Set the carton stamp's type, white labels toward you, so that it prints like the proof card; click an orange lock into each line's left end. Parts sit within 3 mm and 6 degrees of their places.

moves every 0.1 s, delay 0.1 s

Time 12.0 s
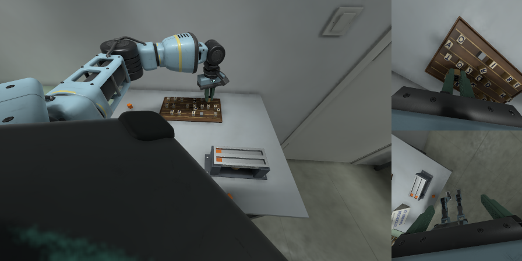C552 R578520244500600500565500424110e604501181 L516599380500600501408500460014e444540351 E550551

L519486459499460500500e507495500
L519489460500458500500e510496500
L519490460500457500500e512496500
L519489461499457500500e516496500
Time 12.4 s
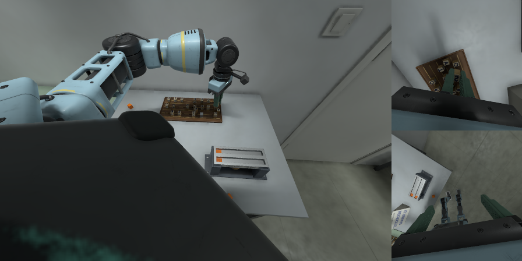C552 R578520244500600500565500424110e604501181 L525593363500600501446501416014e447538351 E550551

L519490460499457500500e519496499
L519490459500456500500e519496499
L519490460500456500500e521494498
L519491459499455500500e524496497
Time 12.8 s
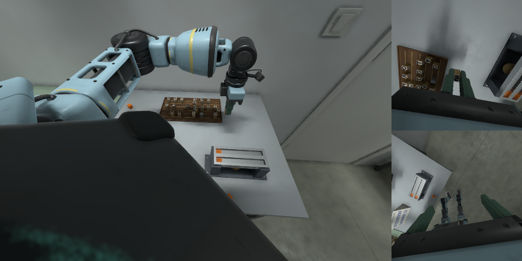C552 R578520244500600500565500424110e604500181 L533588345500600500507500400014e454535351 E550551

L521487459500455499500e525494496
L519491458500455500500e529494494
L519490459500455500500e528491493
L520490459500455500500
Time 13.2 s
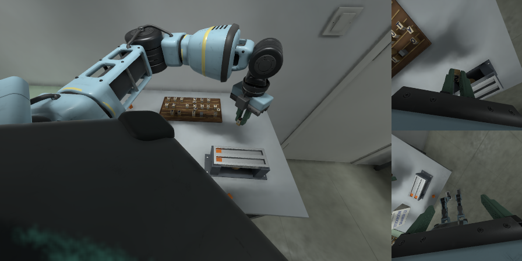C552 R578520244500600500565500424110e604501181 L542583328500600501567500426014e466533349 E550551

L520491458499454500500
L520491459500459499500
L518496462500467500500
L514502470500479500500e523495489
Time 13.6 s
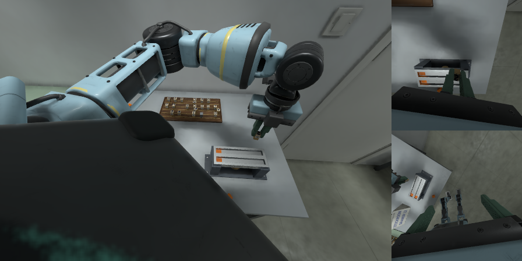C552 R578520244500600500565500424110e604501181 L550580310500600500598500479014e479530345 E550551

L509506481500490500500e514499493
L505508491500496499500e507504497
L502508497e501504500
L500505499499500500500
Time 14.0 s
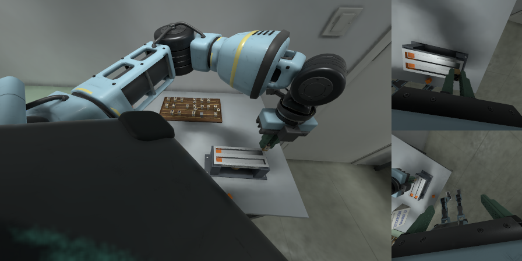C552 R578520244500600500565500424110e604501181 L554582302500600500600500494014e487529341 E550551

L500501500
hold
hold
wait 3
L499505502
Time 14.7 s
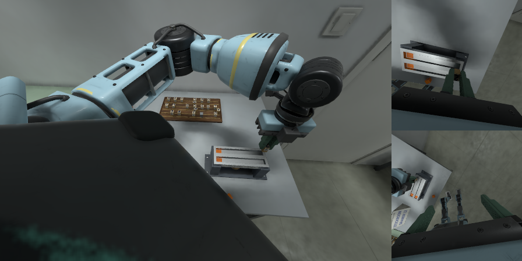C552 R578520244500600500565500424110e604501181 L554583302500600500600500493014e487530341 E550551

L498509503
L498511503500499500500
L499510502
L499509501
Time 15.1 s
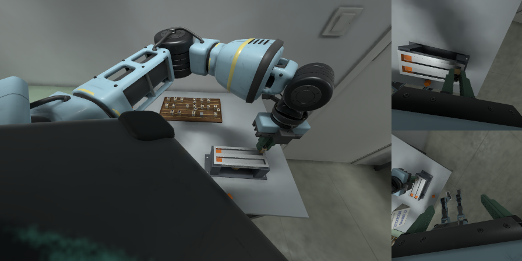C552 R578520244500600500565500424110e604501181 L553587303500600500600500494014e486532342 E550551

L499506500
L500503500
hold
hold
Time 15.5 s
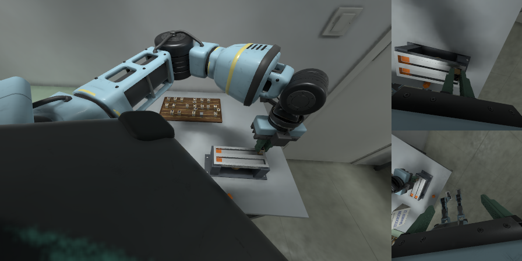C552 R578520244500600500565500424110e604501181 L553589303500600500600500494014e485533342 E550551

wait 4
L501501500
L502501501
L502503501
L501504500
L501505499
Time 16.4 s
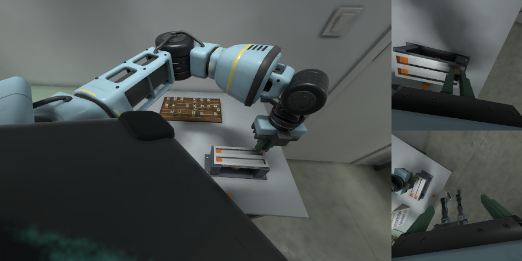C552 R578520244500600500565500424110e604501181 L554590304500600500600500494014e486534342 E550551

L500500500
hold
hold
hold
